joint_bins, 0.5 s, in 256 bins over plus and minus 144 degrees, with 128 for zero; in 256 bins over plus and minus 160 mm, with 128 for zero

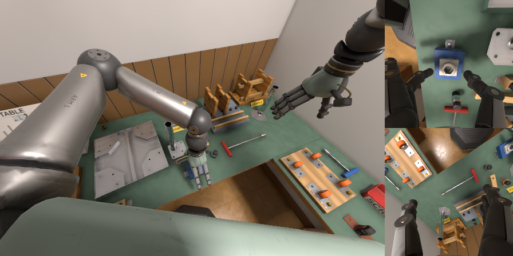R joints -26 138 36 110 -72 39 53, 479 -318 345, 0 0 -100, 0 100 0, 126, tips 0 -75 145, 23 74 147, 0 74 147, -23 74 147. L joints 98 11 -113 120 -68 -4 44, 362 20 70, 0 0 -100, 88 47 0, 61, tips 0 39 145, 23 -98 133, 0 -39 146, -23 -98 133. Torso joints 700. Base. Camera 130 7 659, 61 7 -79, 11 -99 0

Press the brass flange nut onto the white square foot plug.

128 128 128 128 128 128 128 255 128 128 128 128 128 128 128 128 128 128 128 128 133 147 127 138 127 129 130 127 128 128 128 128 127 127 128 128 128 128 127 127 126 128 128 128
